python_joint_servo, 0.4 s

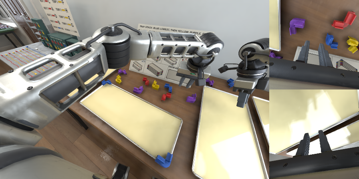R joints 103 41 -113 78 -85 102 -19, 476 -334 962, -25 -34 -91, 79 -61 0, 24. L joints 95 -10 -97 56 -93 79 -119, 523 -110 961, 23 -3 -97, 11 99 0, 24. Torso joints 406. Base. Camera 117 24 1281, 67 21 -71, 29 -96 0
right.servo_j([1.803, 0.715, -1.981, 1.357, -1.485, 1.772, -0.336])
right.gripper.move(0.024)
left.servo_j([1.653, -0.180, -1.693, 0.975, -1.628, 1.385, -2.082])
left.gripper.move(0.024)
torso.move(0.406)
base.move(0.000, 0.000, 0.000)

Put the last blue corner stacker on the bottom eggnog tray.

right.servo_j([1.804, 0.721, -1.981, 1.362, -1.487, 1.770, -0.337])
left.servo_j([1.653, -0.184, -1.694, 0.970, -1.628, 1.386, -2.083])
base.move(0.001, 0.000, 0.101)
